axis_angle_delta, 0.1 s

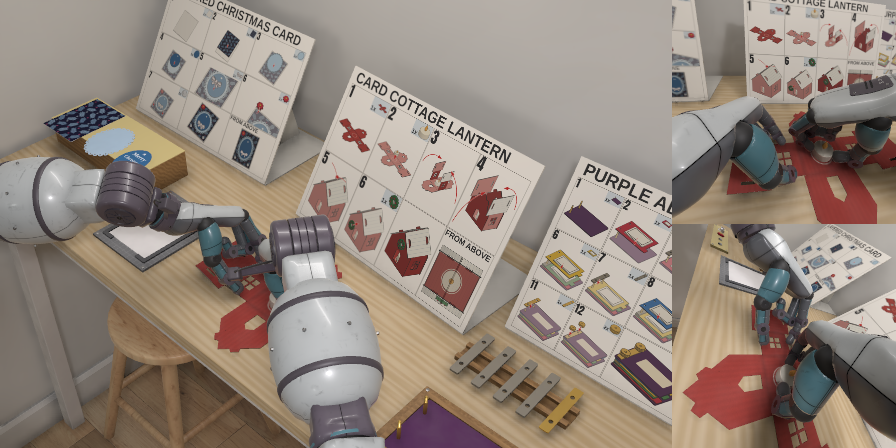R 781 28 5, 1 1 -100, 52 86 1, 18, tips 24 31 134, 26 83 135, 8 55 82. L 777 107 20, 8 -57 -82, -99 -14 1, 26, tips 22 -25 153, 22 -89 155, 9 -55 79. Base. Camera 150 -786 1006, 53 57 -63, 73 -68 0

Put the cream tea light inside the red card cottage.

right position: 0.1 -0.1 0.0; gripper: 1.9; thumb: 0.0 -0.1 0.0; index: 0.0 0.1 0.0; middle: 0.0 0.0 0.0
left position: 0.0 0.0 -0.2; gripper: 1.1; thumb: -0.1 -1.0 -0.2; index: 0.1 1.0 -0.2; middle: 0.0 0.1 0.1
base: 0.0 0.0 0.0
